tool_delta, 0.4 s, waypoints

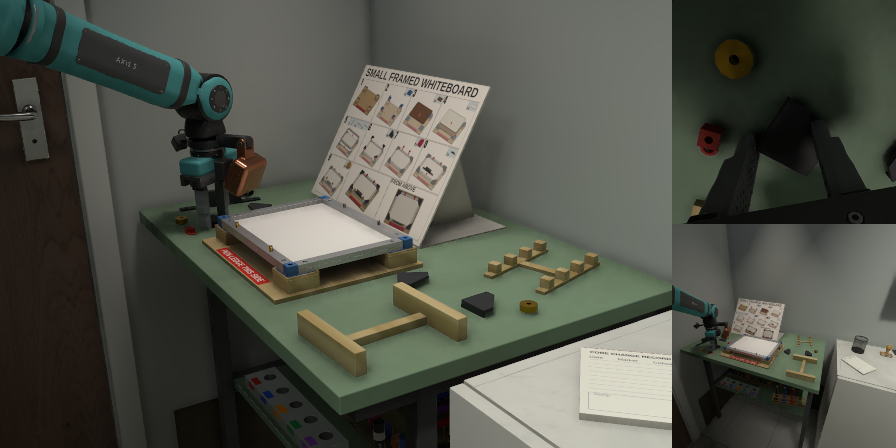R -246 443 1397, 0 100 0, 50 0 87, 42. Base. Camera 1258, -1 32 95, 100 5 0

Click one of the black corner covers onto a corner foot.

R484489459500500498490 B500500500
